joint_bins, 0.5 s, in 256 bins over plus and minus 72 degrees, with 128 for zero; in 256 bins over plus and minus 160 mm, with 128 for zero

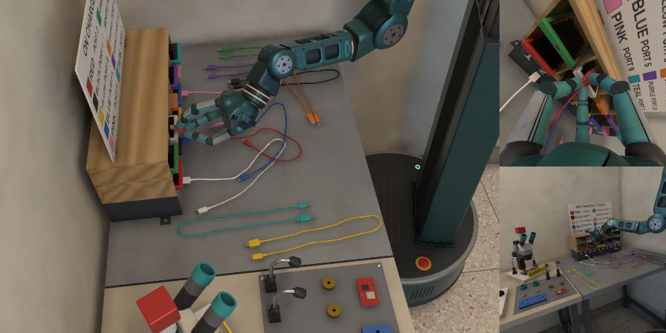R joints -34 7 92 25 -48 51, 548 295 167, 91 21 -34, 36 -81 46, 8, tips 0 -9 152, 16 9 156, -8 5 153. Torso joints 735. Base. Camera 245 1081 1058, 13 -61 -78, -99 -14 -6

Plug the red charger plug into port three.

128 129 130 127 126 128 1 128 128 128 128 128 128 128 128 128 128 128 128 128
